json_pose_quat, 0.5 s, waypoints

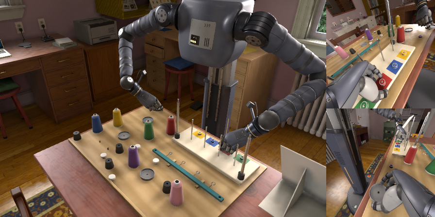R 160 -227 26, -55 7 -83, 12 99 0, 36, tips 16 10 125, 15 78 125, 7 44 67, -9 40 60, -21 39 54. L 243 251 44, -21 -27 -94, -80 59 1, 23, tips 15 -20 124, 15 -73 125, 6 -44 72, -10 -42 62, -22 -40 56. Base. Camera 1048 582 746, -65 -56 -52, -65 76 -1
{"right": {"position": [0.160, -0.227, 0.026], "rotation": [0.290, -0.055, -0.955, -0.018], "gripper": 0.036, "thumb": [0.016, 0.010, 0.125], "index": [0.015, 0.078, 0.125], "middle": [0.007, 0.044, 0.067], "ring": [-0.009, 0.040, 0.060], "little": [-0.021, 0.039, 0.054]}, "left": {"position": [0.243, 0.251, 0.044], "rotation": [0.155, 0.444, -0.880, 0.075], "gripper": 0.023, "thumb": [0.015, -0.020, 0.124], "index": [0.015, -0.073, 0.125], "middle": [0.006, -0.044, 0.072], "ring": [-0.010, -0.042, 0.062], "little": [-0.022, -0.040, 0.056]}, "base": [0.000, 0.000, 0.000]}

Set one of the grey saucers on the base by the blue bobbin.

{"right": {"position": [0.161, -0.227, 0.070], "rotation": [0.290, -0.055, -0.955, -0.019], "gripper": 0.021, "thumb": [0.016, 0.025, 0.123], "index": [0.016, 0.065, 0.123], "middle": [0.007, 0.044, 0.064], "ring": [-0.010, 0.041, 0.057], "little": [-0.021, 0.040, 0.052]}, "left": {"position": [0.243, 0.251, 0.088], "gripper": 0.018, "thumb": [0.015, -0.023, 0.124], "index": [0.015, -0.070, 0.125], "middle": [0.006, -0.043, 0.074], "ring": [-0.010, -0.041, 0.065], "little": [-0.021, -0.039, 0.059]}}
